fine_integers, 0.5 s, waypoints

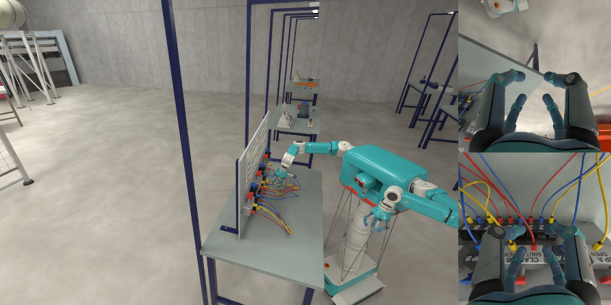R 578 -309 268, 20 -17 -96, 98 8 19, 43, tips 0 -28 123, 28 0 123, 0 28 123, -28 0 123. L 378 267 319, 20 -5 -98, -54 83 -15, 44, tips 0 28 123, 29 0 123, 0 -29 123, -29 0 123. Base. Camera 1360 758 1230, -32 -81 -48, -92 38 -2
57754,-30886,26841,19668,20970,225,4307,0,-2845,12293,2812,0,12283,0,2802,12339,-2830,0,12305,37832,26747,31879,-8641,28308,-1579,4384,0,2850,12314,2852,0,12307,0,-2875,12324,-2856,0,12310,0,0,0

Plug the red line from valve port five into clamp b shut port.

47338,-22821,28056,19545,20993,217,4338,0,-2824,12340,2798,0,12298,0,2832,12347,-2820,0,12313,37851,26730,31874,-8639,28301,-1579,4389,0,2856,12312,2861,0,12302,0,-2884,12326,-2884,0,12312,4,-2,0
